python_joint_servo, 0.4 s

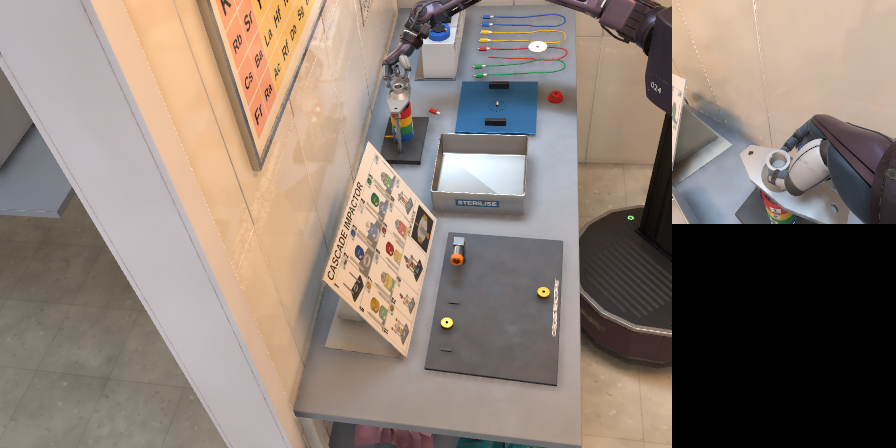R joints -56 122 13 53 15 39 154, 585 -475 946, 28 61 -74, 91 -42 0, 13, tips 12 22 104, 12 56 105, 6 37 53, -9 36 47, -18 35 43. Torso joints 572. Base. Camera 1312 931 2142, -22 -65 -73, -87 46 -15
arm.servo_j([-0.984, 2.135, 0.234, 0.930, 0.260, 0.682, 2.695])
arm.gripper.move(0.013)
arm.move_thumb(0.012, 0.022, 0.104)
arm.move_index(0.012, 0.056, 0.105)
arm.move_middle(0.006, 0.037, 0.053)
arm.move_ring(-0.009, 0.036, 0.047)
arm.move_little(-0.018, 0.035, 0.043)
torso.move(0.572)
base.move(0.000, 0.000, 0.000)

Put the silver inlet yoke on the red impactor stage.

arm.servo_j([-0.985, 2.131, 0.236, 0.937, 0.261, 0.677, 2.691])
arm.gripper.move(0.000)
arm.move_thumb(0.019, 0.061, 0.084)
arm.move_index(0.020, 0.019, 0.083)
arm.move_ring(-0.009, 0.037, 0.047)
